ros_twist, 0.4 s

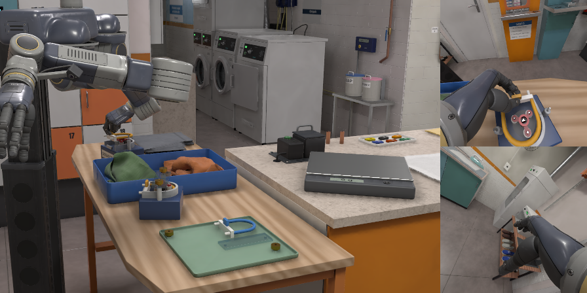R 83 -627 425, 0 -34 -94, 14 -93 34, 96, tips 15 -12 123, 21 106 124, 4 106 125, -13 107 122, -28 104 102. L -22 733 145, -31 40 -87, 80 61 0, 5, tips 14 -36 125, 24 -55 127, 6 -57 125, -10 -43 55, -22 -42 50. Base. Camera 451 -1596 699, 0 97 -26, 100 1 1

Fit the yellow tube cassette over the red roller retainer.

right_twist: {linear: {x: 0.000, y: 0.000, z: 0.000}, angular: {x: 0.00, y: 0.00, z: 0.00}}
right_gripper: {position: 0.096}
right_thumb: {thumb_x: 0.000, thumb_y: 0.000, thumb_z: 0.000}
right_index: {index_x: 0.000, index_y: 0.000, index_z: 0.000}
right_middle: {middle_x: 0.000, middle_y: 0.000, middle_z: 0.000}
right_ring: {ring_x: 0.000, ring_y: 0.000, ring_z: 0.000}
right_little: {little_x: 0.000, little_y: 0.000, little_z: 0.000}
left_twist: {linear: {x: -0.001, y: 0.001, z: -0.012}, angular: {x: 0.00, y: 0.00, z: 0.00}}
left_gripper: {position: 0.000}
left_thumb: {thumb_x: 0.000, thumb_y: 0.000, thumb_z: 0.000}
left_index: {index_x: 0.000, index_y: 0.000, index_z: 0.000}
left_middle: {middle_x: 0.000, middle_y: 0.000, middle_z: 0.000}
left_ring: {ring_x: 0.000, ring_y: 0.000, ring_z: 0.000}
left_little: {little_x: 0.000, little_y: 0.000, little_z: 0.000}
cmd_vel: {linear: {x: 0.000, y: 0.000}, angular: {z: 0.000}}
